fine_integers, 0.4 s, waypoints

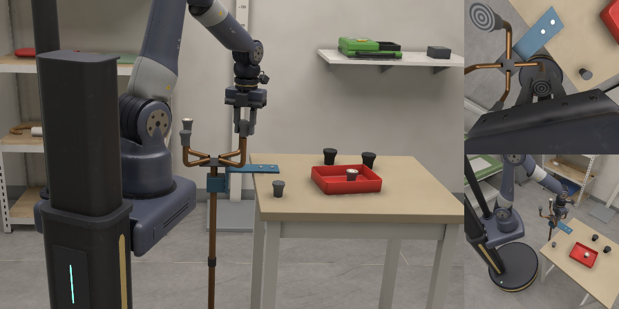R 409 -133 149, -1 0 -100, 0 -100 0, 33. Base. Camera -990 -629 592, 88 34 -33, 37 -93 3
40920,-13259,14877,-31412,19,164,3335,0,0,0

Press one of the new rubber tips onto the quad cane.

40760,-13380,14292,-31408,21,164,2366,-1,-1,-1
